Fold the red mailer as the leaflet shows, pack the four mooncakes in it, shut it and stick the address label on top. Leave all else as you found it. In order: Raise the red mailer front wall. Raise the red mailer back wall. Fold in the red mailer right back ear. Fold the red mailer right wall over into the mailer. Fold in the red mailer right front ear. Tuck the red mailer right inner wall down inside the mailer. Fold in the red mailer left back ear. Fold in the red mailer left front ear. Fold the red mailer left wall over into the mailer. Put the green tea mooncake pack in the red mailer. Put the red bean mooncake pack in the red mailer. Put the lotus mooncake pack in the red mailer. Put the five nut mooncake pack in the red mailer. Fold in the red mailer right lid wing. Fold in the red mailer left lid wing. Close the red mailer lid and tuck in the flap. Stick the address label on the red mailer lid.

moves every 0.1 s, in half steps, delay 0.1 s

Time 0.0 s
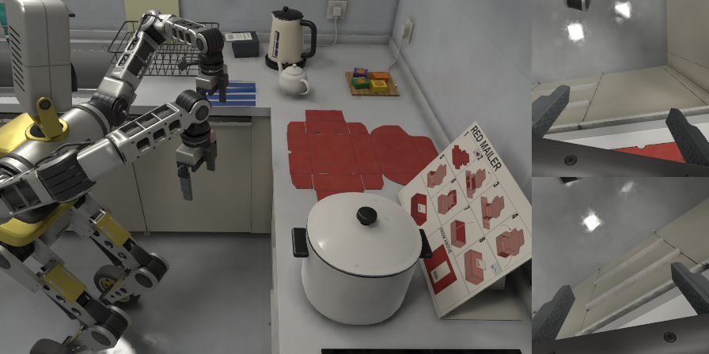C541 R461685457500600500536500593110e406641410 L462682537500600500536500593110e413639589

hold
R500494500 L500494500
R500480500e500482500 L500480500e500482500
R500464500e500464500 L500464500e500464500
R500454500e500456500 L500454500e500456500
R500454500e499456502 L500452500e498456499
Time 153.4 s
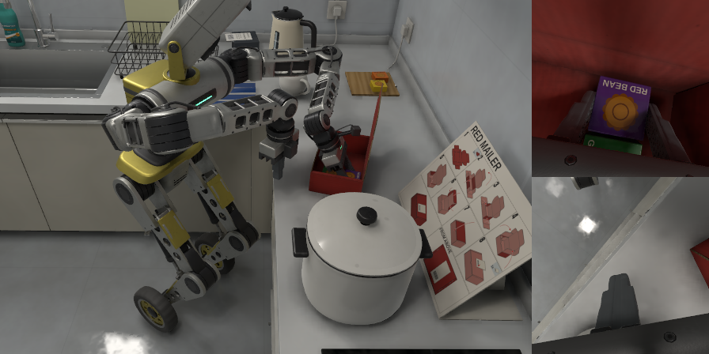C541 R509693474500600499558500581000e453628431 L567721507554583486475500403055e550662584

hold
hold
hold
L500484500
L500454500
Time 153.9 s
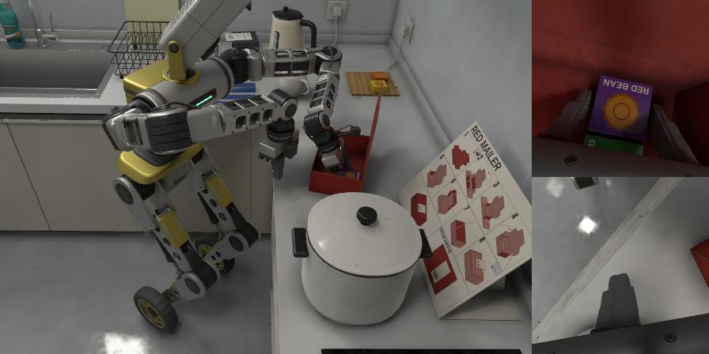C541 R509693474500600499558500581000e453628431 L567722507554583486475500403065e550663585

L501434516
L502428544
L505436570e479470577
L506448588500500502500
L506462598
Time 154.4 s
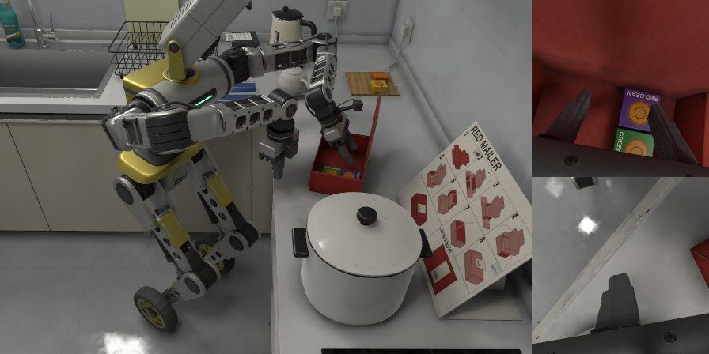C541 R509693474500600499558500581000e453628431 L567704519555583486475500403065e547656595

L507472602
L511482603500498502500
L513492605502496504500
L513498607502494504500
L513500607500494504500
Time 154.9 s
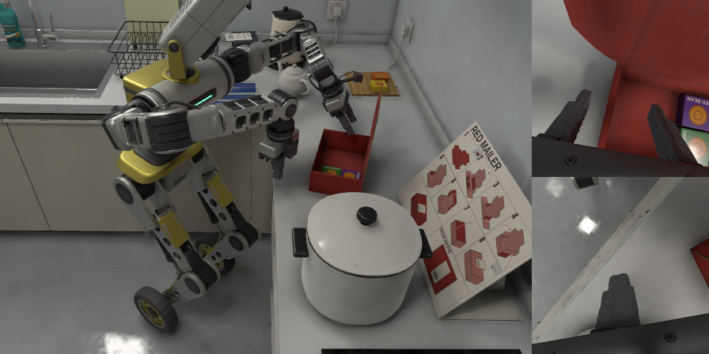C541 R509693474500600500558500581000e453628431 L570699547553584487476500403065e532659623

L519500607500494502500
L525504605502494504500
L532506601502494504500
L538508600502492504500
L542510598502492506500e459516518
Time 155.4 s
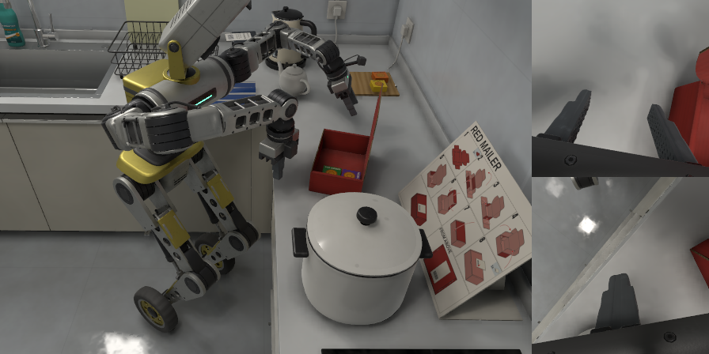C541 R509693474500600500558500581000e453628431 L577700576550586490482499402065e510665640

L546512598502492506500
L548514596502492506500
L548514594502492506500
L550512594500492504500
L550512594502490504500e508504496
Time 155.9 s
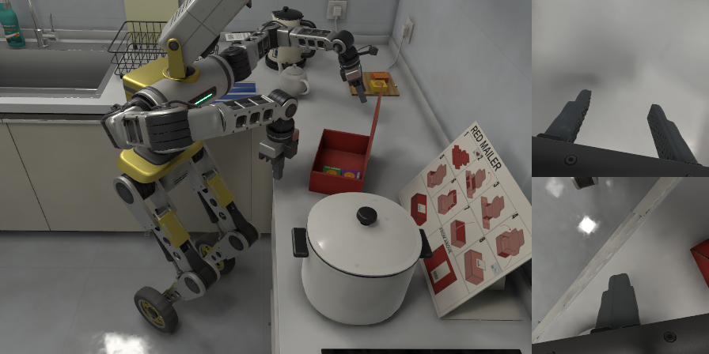C541 R509693474500600499558500581000e453627431 L590703603546589494489499401065e504667643

L548512594502490504500
L548512594502492504500
L550510594502492506500
L550510594502492506500
L548512592502492504500
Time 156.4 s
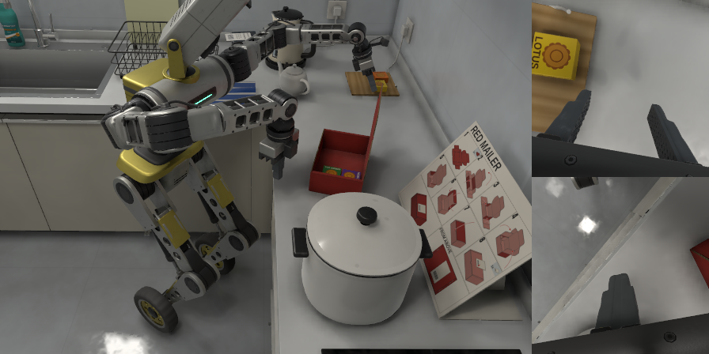C541 R509693474500600499558500581000e453627431 L604706629541591498497499400065e509665640

L546512588502492504500
L541510576502494504500
L533508560502494502500
L520504537
L509500514
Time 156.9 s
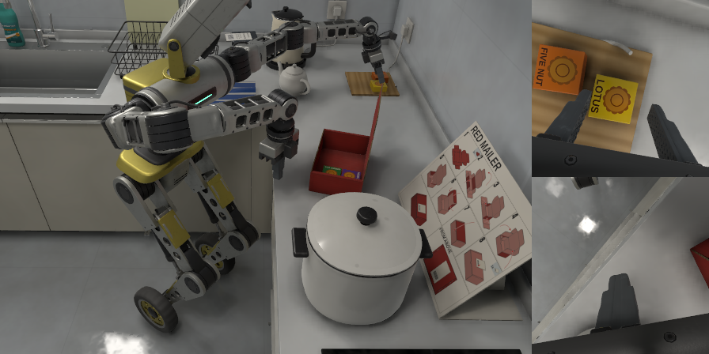C541 R509693474500600499558500581000e453627431 L614709650538593501503500400065e522661632

hold
hold
L500500500
L500512502
L500534502500498502500
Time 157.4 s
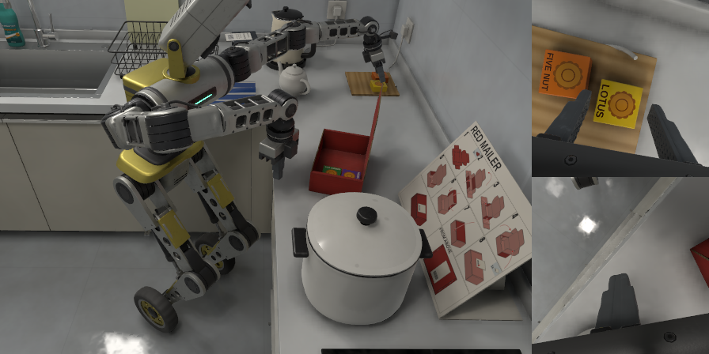C541 R509693474500600499558500581000e453627431 L615709651538592501503500400065e524661630

L500548502
L500546500500500500500
L498532500
L498514500
hold
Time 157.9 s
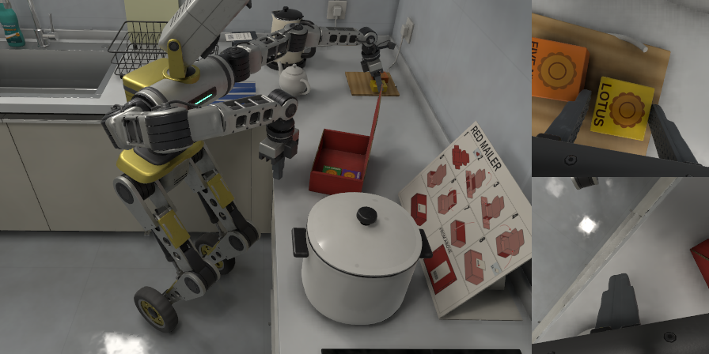C541 R509693474500600499558500582000e453627431 L614720651537593502504500400065e525662630

hold
L500500500500500500489
hold
hold
L500500500500500500497
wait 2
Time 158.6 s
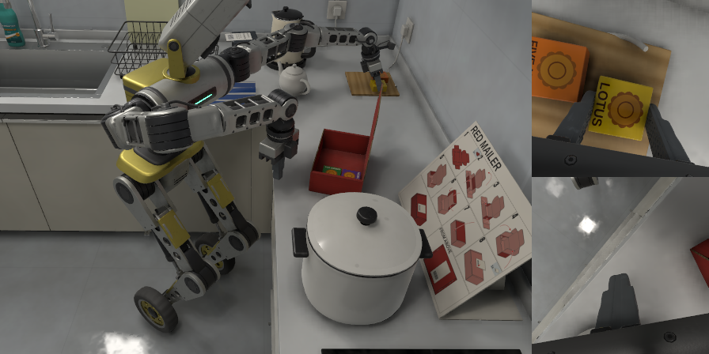C541 R509693474500600499558500581000e453627431 L614720651537593502504500400055e525662630

L500484500500500500496
L500456500500500500509
L493440484500502500500
L478442457500504500500
L461454434500504500500e450512534
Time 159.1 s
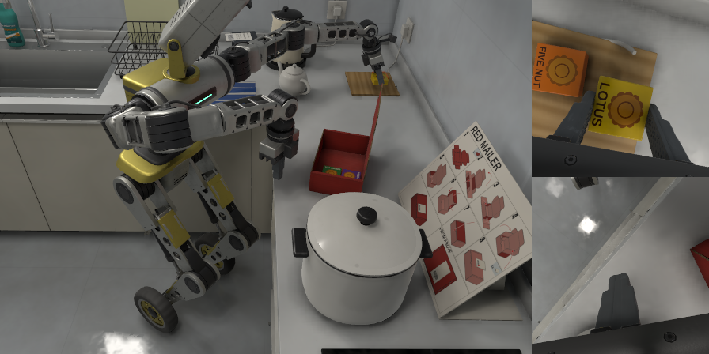C541 R509693474500600499558500581000e453627431 L613710648537593501503500400055e523662631

L452474420500506500500e446518534
L448488410500508500500e451520528
L446492406498508502500
L446494408498508502500
L446494408498510502500
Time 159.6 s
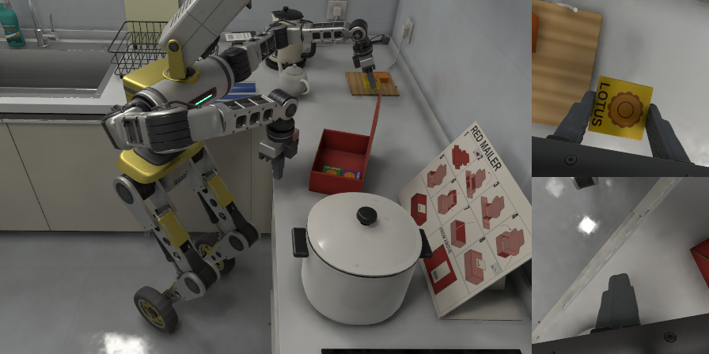C541 R509693474500600499558500581000e453628431 L600704625538593500497501400055e510666640

L446494406498510502500
L446494406498508502500e490508504
L446494406500508502500e496508502
L448492406500508502500e508500496
L448494406498510502500
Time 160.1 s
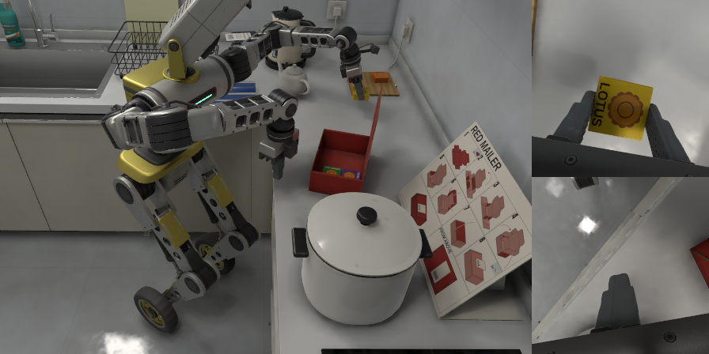C541 R509693474500600499558501581000e453627431 L585702600538593497489501401055e506667642

L446492406498510502500
L446494406500508502500
L450494406500508500500
L456494404500508500500
L460496402500506502500
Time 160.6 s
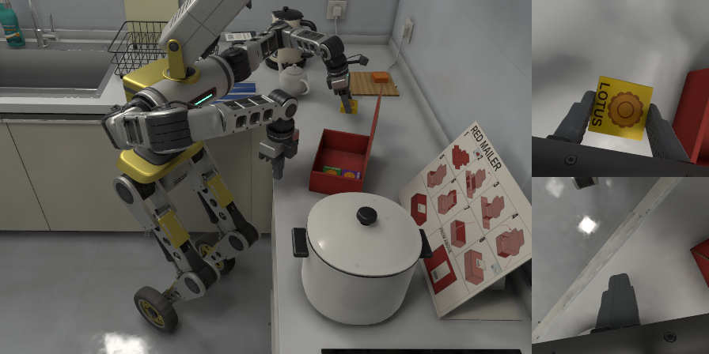C541 R509693474500600499558501581000e453627431 L571700574537592494481501402055e512664639

L464498400498506502500
L470500399498506500500
L472502399500504500500
L473502397500504500500e572474419
L476518405500504500500e559474425
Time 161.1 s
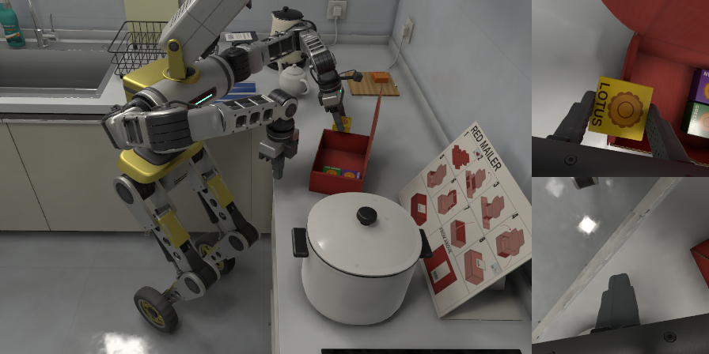C541 R509693474500600499558501581000e453627431 L561700546536593492477501403055e531659624

L479544421498504500500
L486568447
L493582478
L498576496
L500558502
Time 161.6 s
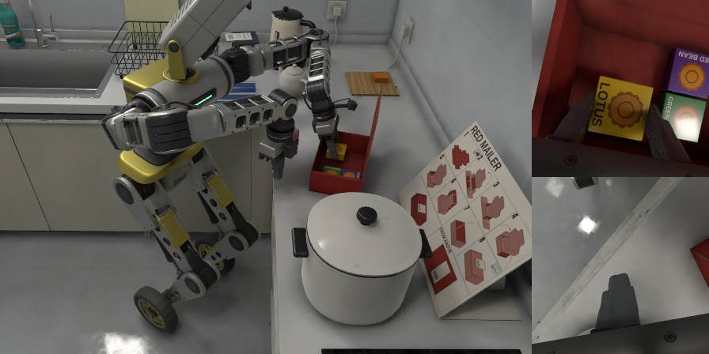C541 R509693474500600499558500582000e453628431 L557716531536593491475500403055e542658608

L500536502
L500514500
hold
hold
L500502500500500500517
hold
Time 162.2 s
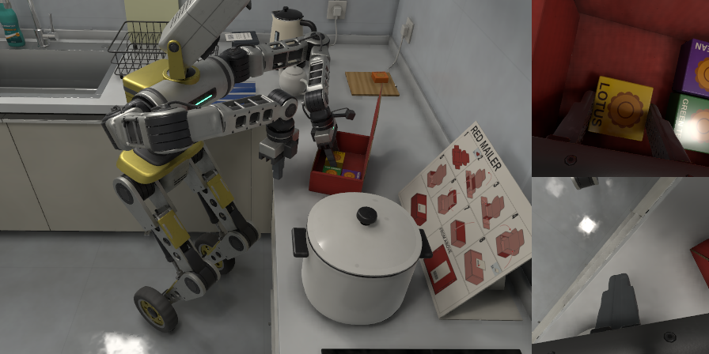C541 R509693474500600499558500581000e453628431 L558722531536593490475500403055e542661608

hold
hold
L500484500
L500454500
L502426504
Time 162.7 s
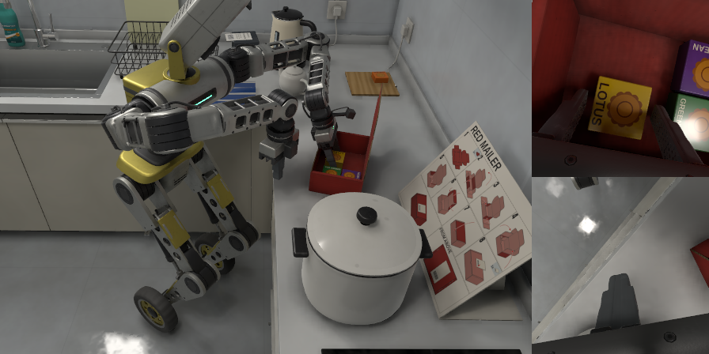C541 R509693474500600499558500581000e453628431 L557719531536593490475500403072e542661608

L503408512
L510416536
L519444571500496498500
L526472595500494496500
L527488603500494496500
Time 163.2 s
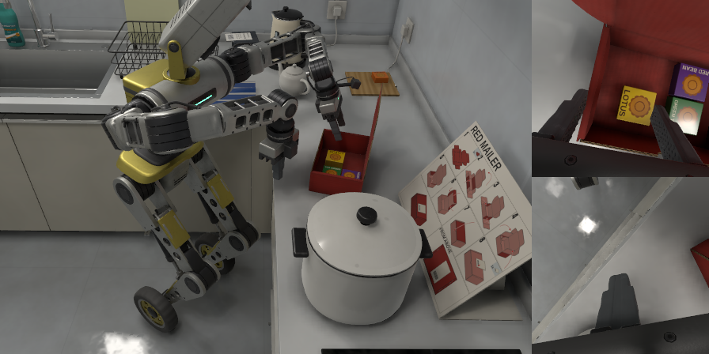C541 R509693474500600499558500581000e453628431 L561700543538592491476500403072e536657617

L529496605500494496500
L531500605500494496500
L535502604500494496500
L540504602502494496500
L544506600500494494500e437522531
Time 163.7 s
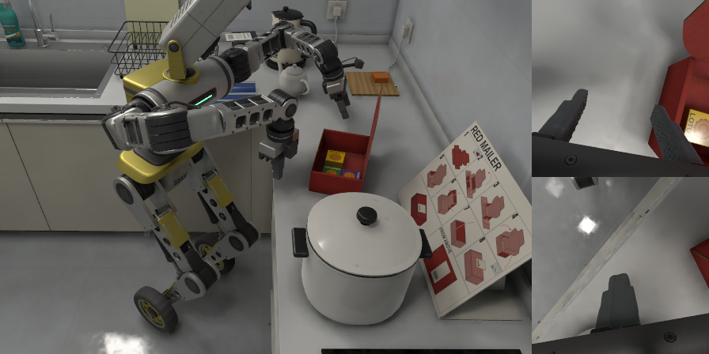C541 R509693474500600499558500581000e453628431 L570699571541591492482500402072e515663637

L548508600500492494500e447524524
L550510598500492494500e455520518
L550510596500492494500
L550510596500492494500
L550510598500492494500
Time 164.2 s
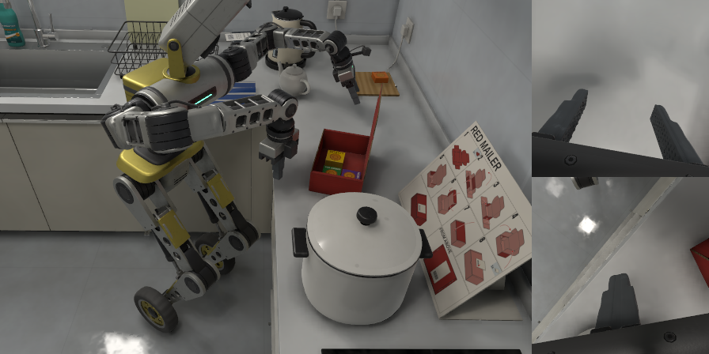C541 R509693474500600499558500581000e453627431 L583702599547588495489501401072e501668643

L550510598500492494500e488508503
L550508596500492494500e498508500
L550508596500492494500e506500498
L550508596500492494500e512498497
L552510596500492494500e520500493
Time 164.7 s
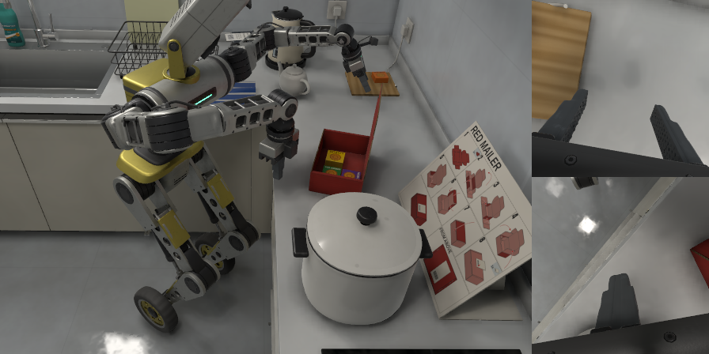C541 R509693474500600499558500582000e453627431 L597704626551586499496501400072e499669644

L552510596500492494500
L552508596500492492500
L552508596500492492500
L550510590500492494500
L546510582500492496500
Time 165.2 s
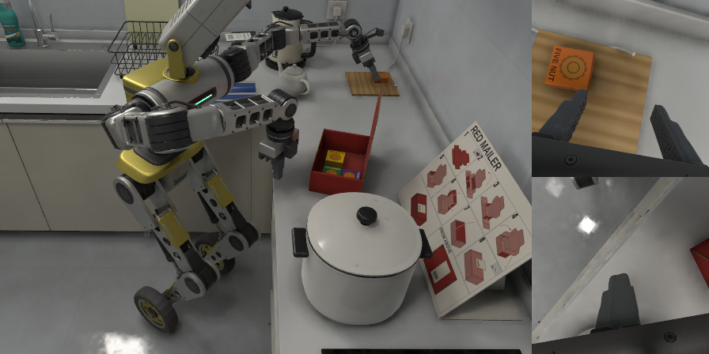C541 R509693474500600499558500581000e453627431 L611707653556583502503500400072e507667641

L541508572500494496500
L531506557500496496500
L524502543500496496500
L517496523
L510496506502498498500
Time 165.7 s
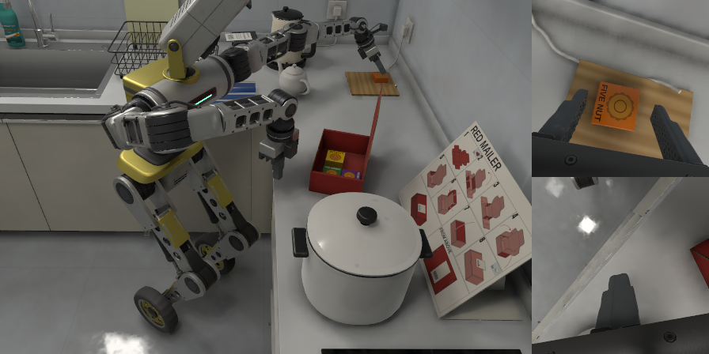C541 R509693474500600499558500581000e453627431 L619709670558581504508500400072e525662630

hold
L500500500
hold
hold
L500524500500502498500
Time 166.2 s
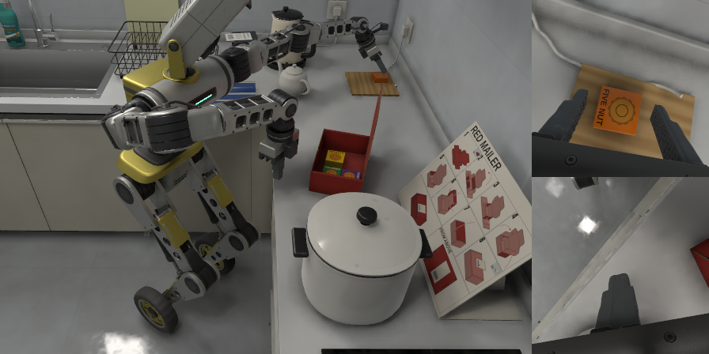C541 R509693474500600499558500581000e453627431 L620709670559581505509500400072e527662628

L498546500500502496500
L496550502
L498540500
L500524500
hold
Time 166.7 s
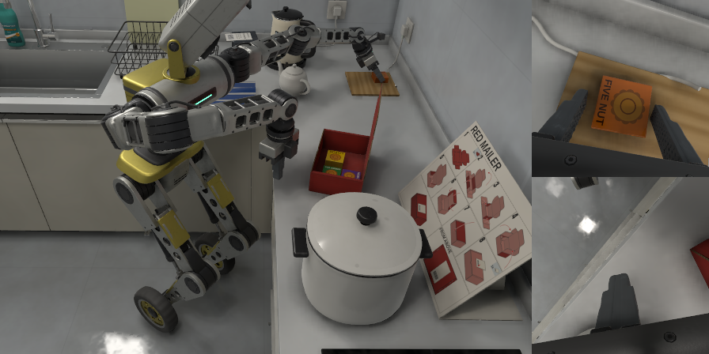C541 R509693474500600499558500582000e453627431 L619719670560580505508500400072e526664629

L500500500
hold
L500500500500500500481
L500500500
hold
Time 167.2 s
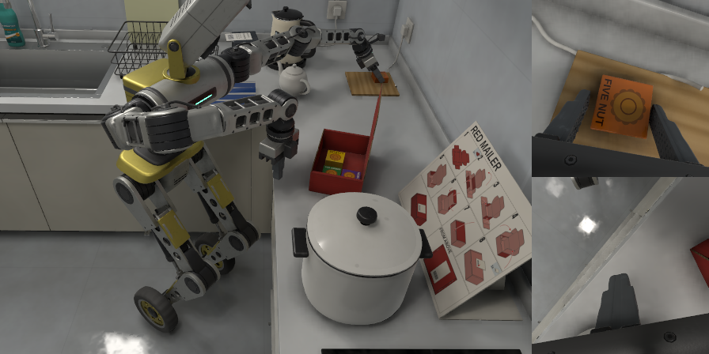C541 R509693474500600499558500581000e453628431 L619719670560580505508500400055e527665628

hold
L500496500
L500470500
L498446496
L491452482498502502500
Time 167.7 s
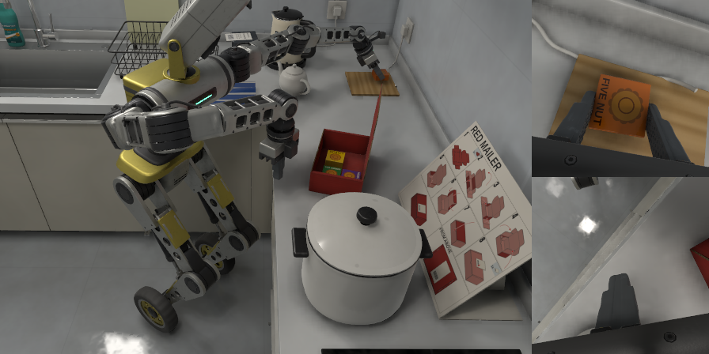C541 R509693474500600499558500581000e453628431 L619715670560580505508500400055e526664629

L485466469
L484472465502502500500
L482474459502504498500
L473482439500506500500e447524528
L462490416500508500500e441526529
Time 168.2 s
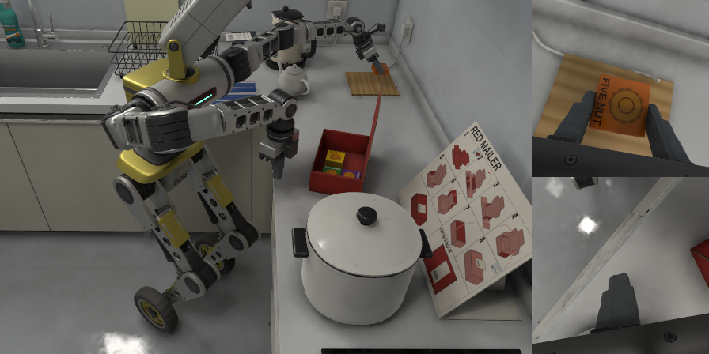C541 R509693474500600499558500581000e453628431 L615706660560580503505500400055e514664638

L456492402500508500500
L452494398500508500500
L454494398498508500500
L454494398498510502500
L455496396500510502500e476508507
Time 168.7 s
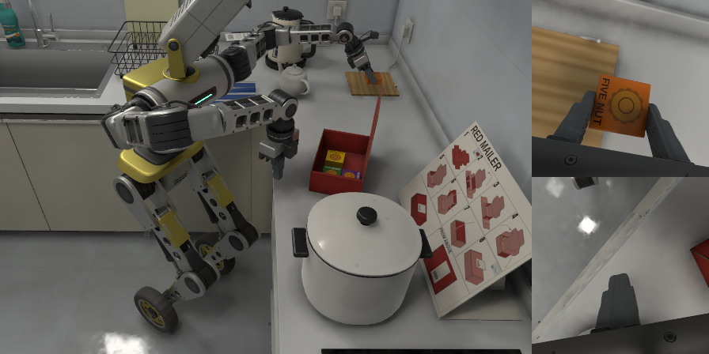C541 R509693474500600499558501581000e453627431 L603703634561579499499500400055e499669644

L454496398500508502500
L454494398498508502500
L452494398498510502500
L452494398500510502500e506500498
L454494398500508500500e516502495
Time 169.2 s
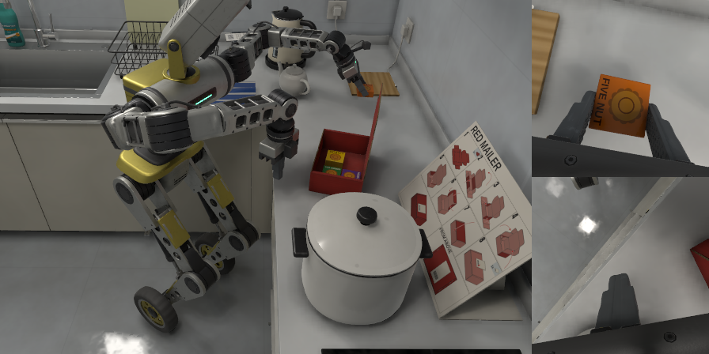C541 R509693474500600499558500581000e453628431 L590701606560580495491500400055e495669645

L456494398500508500500e522496495
L454494400500508502500e532492491
L456492398498508502500
L463494396498508500500
L471496395500508500500
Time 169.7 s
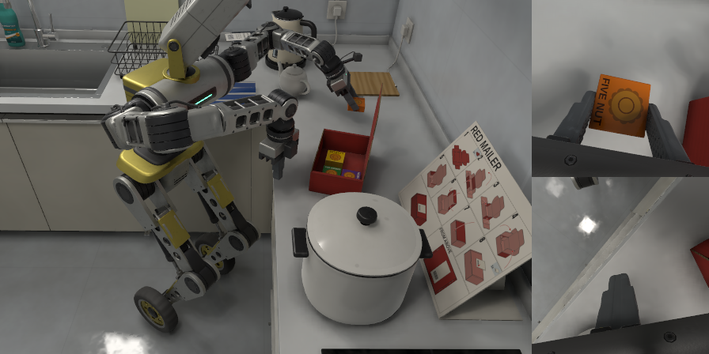C541 R509693474500600499558501581000e453627431 L577699578559580490484500401055e503667643

L477498393500508500500
L485498391500506500500
L493500392500506500500
L497502390500506500500
L497504392500506500500
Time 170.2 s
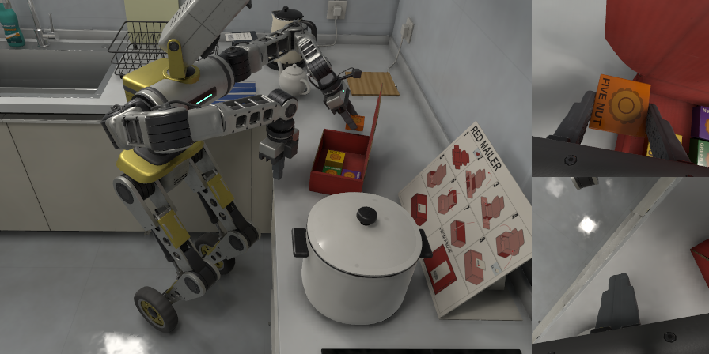C541 R509693474500600499558501581000e453627431 L573699548559580487478501403055e526661629

L498524402e566482413
L498550418498504500500
L498572450
L499586484
L500574500
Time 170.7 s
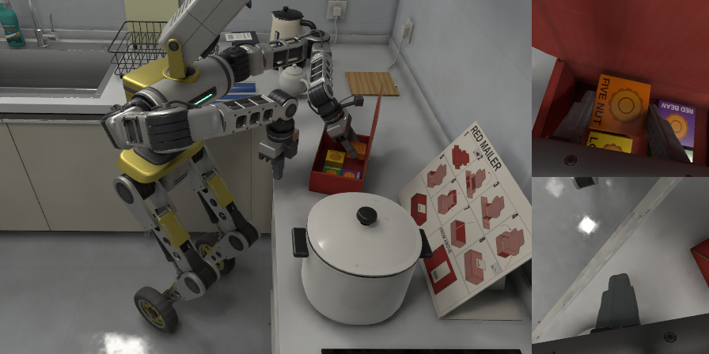C541 R509693474500600499558500581000e453627431 L572712527558580485475500403055e542659608

L500554502
L500528500
hold
hold
L500504502502500502513
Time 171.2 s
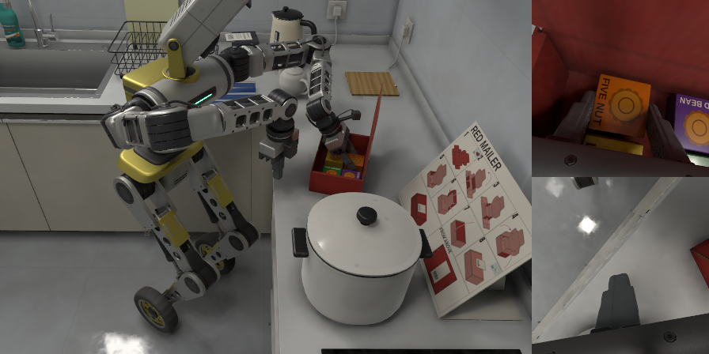C541 R509693474500600499558500582000e453627431 L572721527559579484475500403055e543663607

hold
L500502500500500500500
hold
L500496500
L500472500
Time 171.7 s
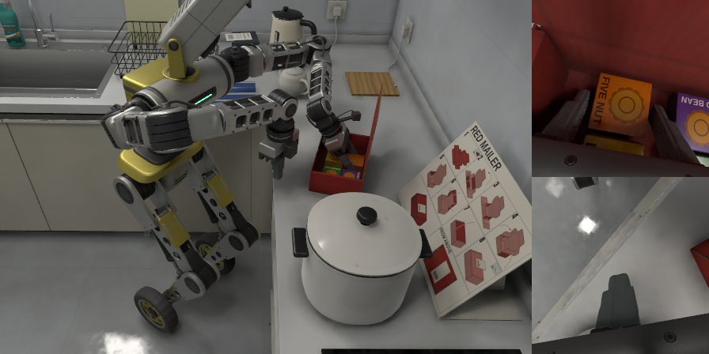C541 R509693474500600499558500581000e453627431 L572722527558580485474500403068e543663606

L500442500
L500418500500502500500e494468510
L496406502500504500500e491464512
L486414505504514502500e487470519
L476430509506524504500
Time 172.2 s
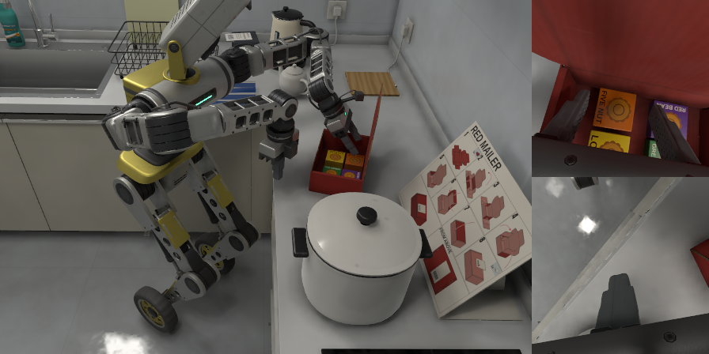C541 R509693474500600499558500582000e453628431 L571703528558580483472500404068e542657609

L468452511506532504500
L466470510506534504500
L466476510506534506500
L466476510508534506500
L465478512508536504500
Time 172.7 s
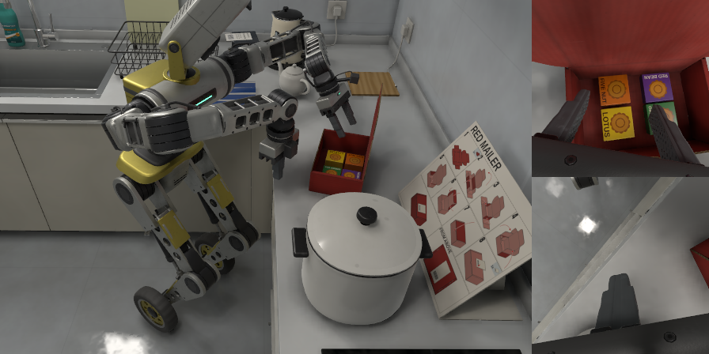C541 R509693474500600499558500581000e453628431 L562691531547584472444504417068e536655617

L465478512506536504500
L463478512506534506500
L463476512508534506500
L465478512508534504500
L467480513506532504500
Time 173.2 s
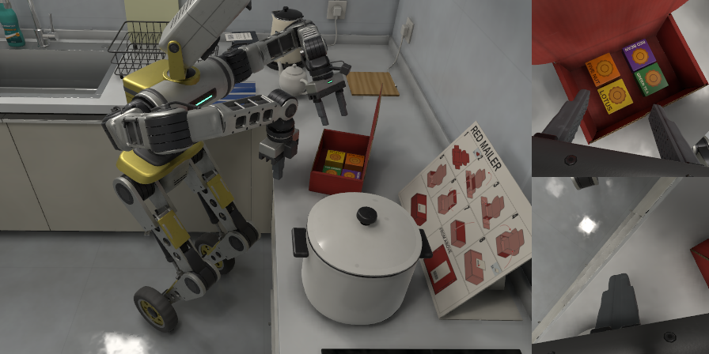C541 R509693474500600499558500581000e453628431 L552685534532588464419505441068e531656623

L473482511504526504500
L480486507504520504500
L490494504
L498498502
L500500500500500500500
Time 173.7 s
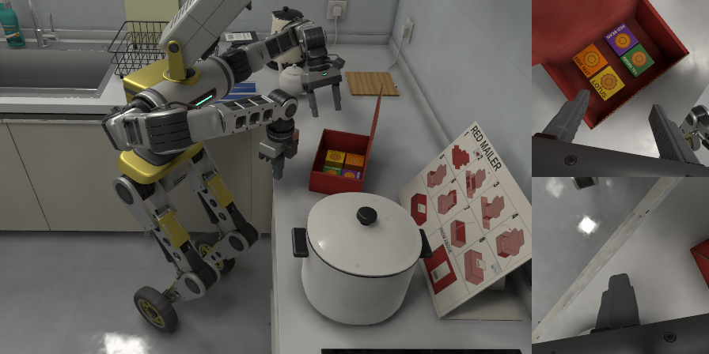C541 R509693474500600499558500581000e453628431 L547681536523590462410505457068e529656625

hold
Re500494500 L500500500e498494502
R500492500e500486500 L500492500e498486502
R500476500e500474500 L500476500e500474500
R500460500e500464500 L500462500e502464498
R500452500e498458500 L500454500e502458498
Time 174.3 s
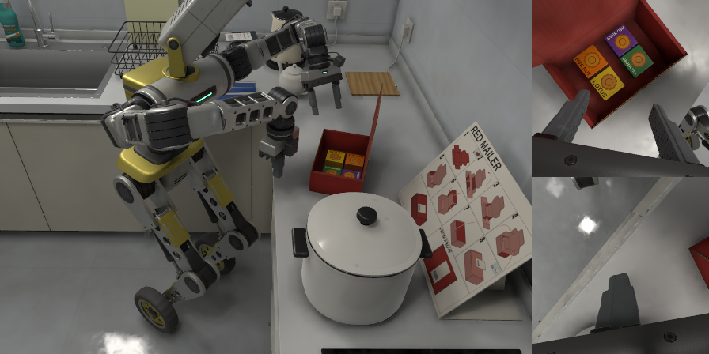C541 R509690474500600499558501582000e453625431 L547679536523590462410505457068e529653625

R500454500e498458500 L500454500e502458498
R500460500e500460500 L500460500e500460500
R500474500e502466498 L500474500e498466502
hold
hold
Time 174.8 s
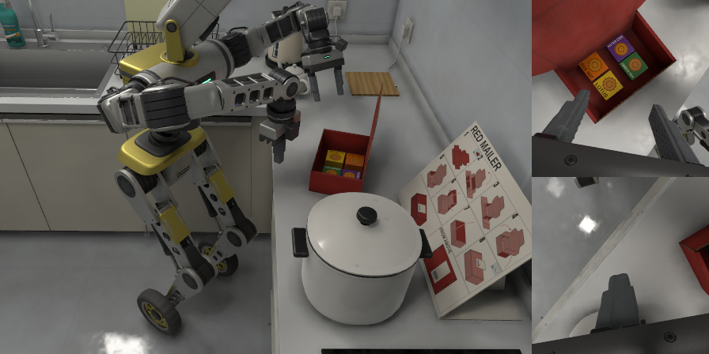C541 R509679474500600499558500581000e453614431 L547668536523590462410505457068e529642625

hold
hold
hold
B500500503
B498500514
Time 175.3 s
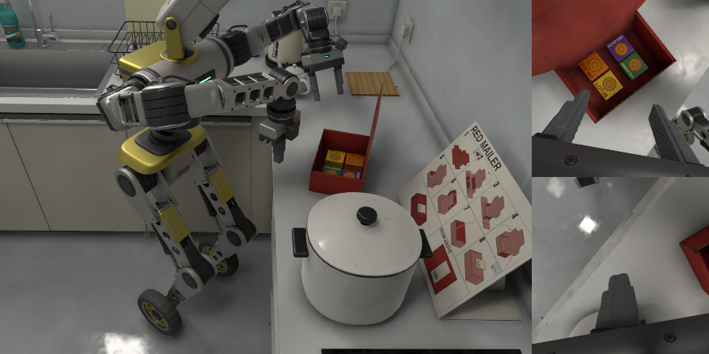C541 R509679474500600499558500582000e453614431 L547668536523590462410505457068e529642625

B496500530
L500500504 B494500546
B493500558
R502500502 L500500502 B493499564
B493499564
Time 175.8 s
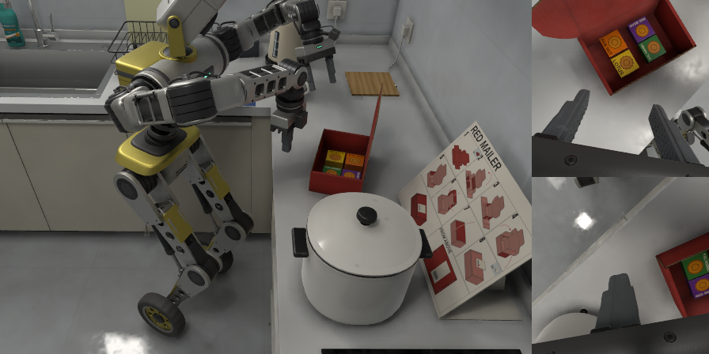C541 R516679488500600499544500590000e464614436 L543668556529590466418505443068e514642639

B493500557
B495500546
B497500531
B498500514
R500500496 L501500496
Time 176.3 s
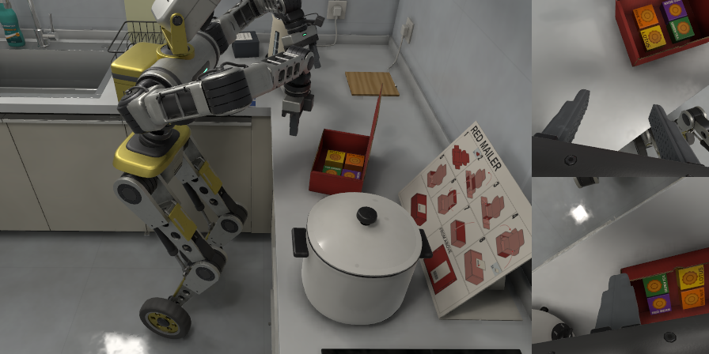C541 R520679505500600499528501596000e481614445 L535668576534590472429505430068e490642654

hold
hold
hold
hold
hold
R511498489502510501540
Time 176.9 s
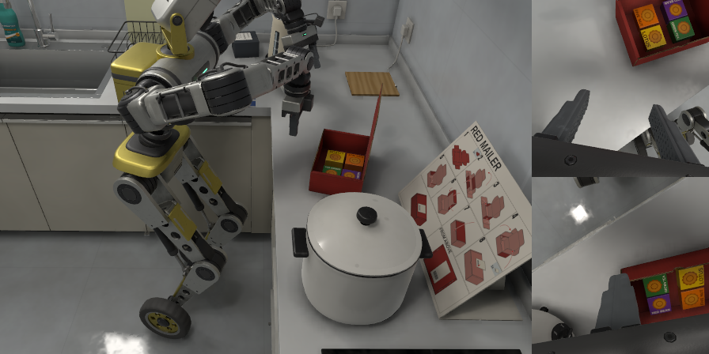C541 R520679505500600499528500596000e481614445 L535668576534590472429505430068e490642654

R523496481505520504540
R531494471509526506540
R535494466509532506526
R537492465509534506500
R539492468509534506500
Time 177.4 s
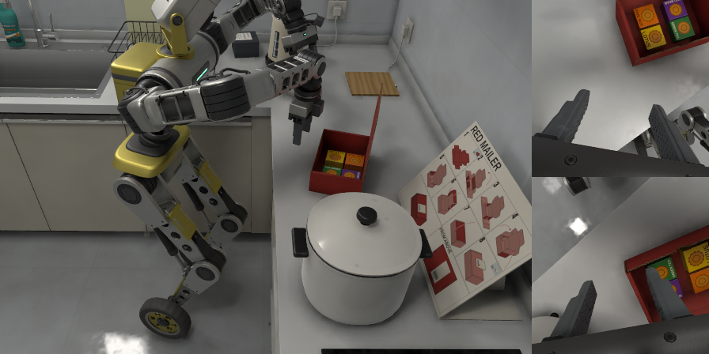C541 R526678499497600505546497589060e480616443 L535668576534590472429505430068e490642654

R539492466509534506500
R539492466509534506500 L503500499500502500500
R539492466509534506500 L517502494502510501500
R539492466509534506500 L537504489503520503500
R541492467507534505500e503504503 L552506482503528503500
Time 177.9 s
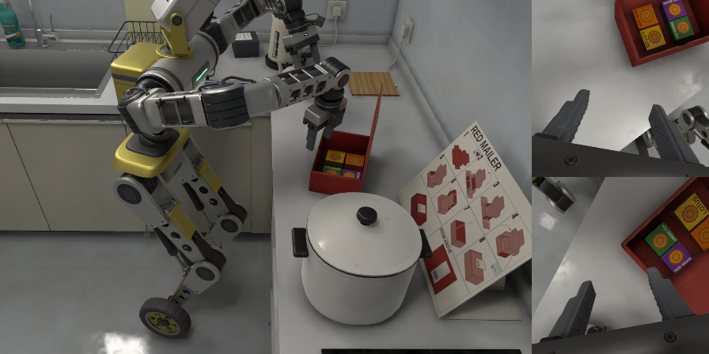C541 R537675490495599515573494568060e481619441 L537668575533590471427505432068e491642654

R540492469507532505500e506504507 L560508479503532503500
R537492472509532504500e509506506 L562506479503534503500
R536496473509534504500 L565506478505534504500
R536498475509534506500 L565506478506536502500
R534500479509534506500 L564508480503536503500
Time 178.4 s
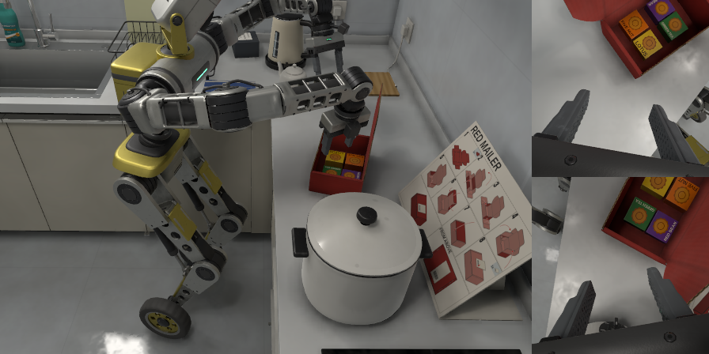C541 R548674481496597524591493541060e482621442 L553670570520592466410504457068e503639645

R533500481509534506500 L564506480503534503500
R533500483509534506500 L564506480504534501500
R533500483509534506500 L564506480506536502500
R533500483509534506500 L566506481506536502500
R533500483509534506500 L566506481503534503500
